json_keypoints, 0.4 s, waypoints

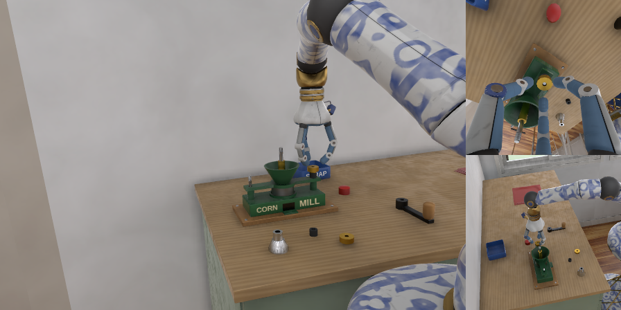R 625 7 131, 0 2 -100, -100 -5 0, 38, tips 0 -27 147, 23 14 147, -23 14 147. Base. Camera -213 364 369, 96 -17 -23, -19 -98 -8
{"arm": {"points": [625.4, 4.3, 250.6, 654.2, 8.2, 130.6, 596.1, 5.1, 130.6], "thumb": [0.0, -27.3, 147.1], "index": [23.4, 13.7, 147.0], "middle": [-23.3, 13.6, 146.7]}, "base": [0.0, 0.0, 0.000]}

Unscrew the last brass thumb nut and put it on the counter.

{"arm": {"points": [623.5, 0.6, 229.5, 652.4, 8.5, 109.7, 594.4, 3.9, 109.5], "index": [23.5, 13.7, 147.0], "middle": [-23.0, 13.8, 146.7]}, "base": [0.1, 0.0, 0.000]}
